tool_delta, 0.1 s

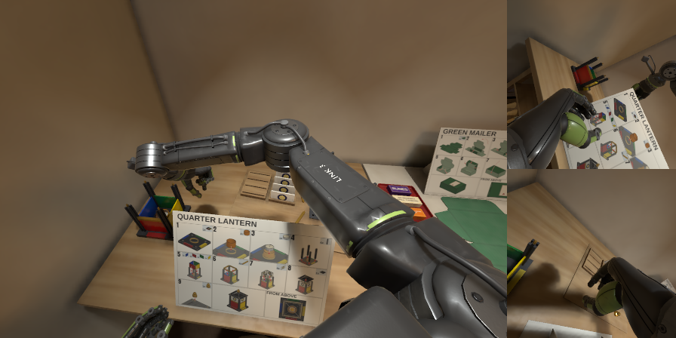R -172 464 417, 18 98 -9, 31 3 95, 8, tips 15 30 124, 15 63 126, 7 44 74, -10 40 66, -22 39 59. L -205 527 94, 62 -8 78, 75 -26 -61, 26, tips 15 -27 124, 21 -67 125, 4 -67 126, -12 -68 122, -27 -70 109. Base. Camera 680, 0 67 75, 100 1 0

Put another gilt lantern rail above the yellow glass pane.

R503497500500500500499t500500500i500500500m499500500r500500499l500500500 L500498497500500500499t500500500i500500500m500500500r500501500l500500500 B487486481
